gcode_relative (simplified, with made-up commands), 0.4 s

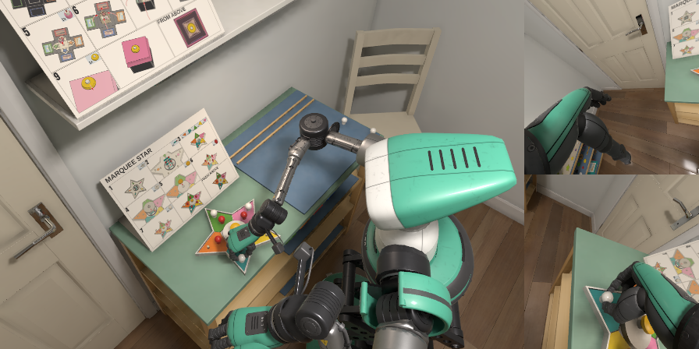R 499 38 43, 3 -1 -100, 87 49 2, 8, tips 15 30 124, 16 61 125, 7 45 63, -10 43 56, -22 42 51. L 382 371 426, 0 0 -100, -99 -16 0, 96, tips 15 12 123, 21 -106 124, 4 -106 125, -13 -107 122, -28 -104 102. Base. Camera 317 569 1158, 13 -61 -78, -98 -20 0

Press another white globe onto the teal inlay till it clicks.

T1 G91 G1 X-0.6 Y0.5 Z2.9 A0.0 B0.0 C0.0 S0.0
